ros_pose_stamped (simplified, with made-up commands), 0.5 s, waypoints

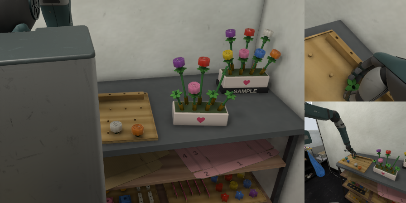R 642 -89 24, -1 -5 -100, 99 -10 0, 27, tips 15 24 124, 24 61 126, 6 70 125. Base. Camera -433 -96 669, 83 -23 -51, -26 -97 2
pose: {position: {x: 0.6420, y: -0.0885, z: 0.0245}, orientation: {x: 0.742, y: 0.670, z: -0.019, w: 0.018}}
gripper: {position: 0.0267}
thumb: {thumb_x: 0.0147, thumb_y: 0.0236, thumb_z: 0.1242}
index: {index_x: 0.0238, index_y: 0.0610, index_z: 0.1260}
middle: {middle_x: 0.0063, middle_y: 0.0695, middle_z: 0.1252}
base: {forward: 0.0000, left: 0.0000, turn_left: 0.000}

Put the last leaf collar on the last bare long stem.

pose: {position: {x: 0.6491, y: -0.1008, z: 0.0645}, orientation: {x: 0.742, y: 0.670, z: -0.019, w: 0.017}}
gripper: {position: 0.0119}
thumb: {thumb_x: 0.0149, thumb_y: 0.0266, thumb_z: 0.1235}
index: {index_x: 0.0234, index_y: 0.0595, index_z: 0.1255}
middle: {middle_x: 0.0064, middle_y: 0.0698, middle_z: 0.1256}
